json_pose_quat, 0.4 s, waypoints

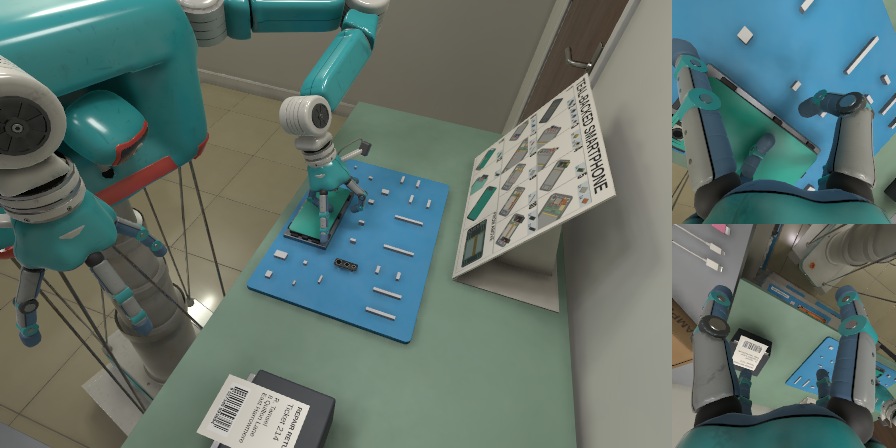R 354 -150 223, 0 0 -100, 0 100 0, 126, tips 0 -73 123, 72 0 123, 0 72 123, -72 0 123. L 381 285 38, 37 11 -92, 89 24 39, 38, tips 0 28 111, 95 0 110, 0 -23 108, -92 0 112. Camera 692 -221 592, -38 60 -70, 81 59 6
{"right": {"position": [0.354, -0.150, 0.223], "rotation": [0.000, 0.001, 1.000, 0.000], "gripper": 0.126, "thumb": [0.000, -0.073, 0.123], "index": [0.072, 0.000, 0.123], "middle": [0.000, 0.072, 0.123], "ring": [-0.072, 0.000, 0.123]}, "left": {"position": [0.381, 0.285, 0.038], "rotation": [0.117, 0.594, 0.780, 0.158], "gripper": 0.038, "thumb": [0.000, 0.028, 0.111], "index": [0.095, 0.000, 0.110], "middle": [0.000, -0.023, 0.108], "ring": [-0.092, 0.000, 0.112]}}

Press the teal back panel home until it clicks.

{"right": {"position": [0.356, -0.150, 0.223], "rotation": [-0.001, 0.001, 1.000, 0.000]}, "left": {"position": [0.385, 0.285, 0.044], "rotation": [0.123, 0.589, 0.781, 0.168], "gripper": 0.059, "thumb": [0.000, 0.030, 0.111], "index": [0.097, 0.000, 0.108], "middle": [0.000, -0.042, 0.116], "ring": [-0.097, 0.000, 0.108]}}
